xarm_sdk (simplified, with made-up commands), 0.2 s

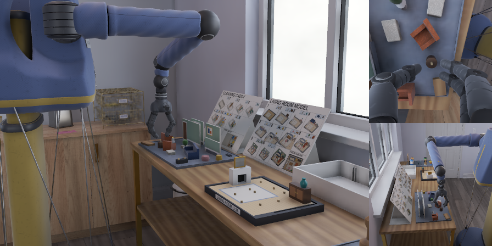R 490 204 82, -3 -1 -100, -98 -20 3, 40, tips 0 -32 176, 15 30 178, -15 31 178. Base. Camera 196 -1858 508, 19 96 -18, 98 -20 -2
arm.set_servo_cartesian([490.1, 203.6, 81.8, 178.2, -0.3, -78.2])
arm.set_gripper_position(223)
arm.move_thumb(0.0, -31.7, 176.5)
arm.move_index(15.2, 30.4, 178.1)
arm.move_middle(-15.2, 31.1, 178.0)
base.move(0.0, 0.0, 0.0)

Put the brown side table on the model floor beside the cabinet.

arm.set_servo_cartesian([489.1, 203.2, 55.9, 178.2, -0.3, -78.2])
arm.move_thumb(0.0, -31.4, 176.4)
arm.move_index(15.2, 30.8, 178.2)
arm.move_middle(-15.2, 31.5, 177.8)
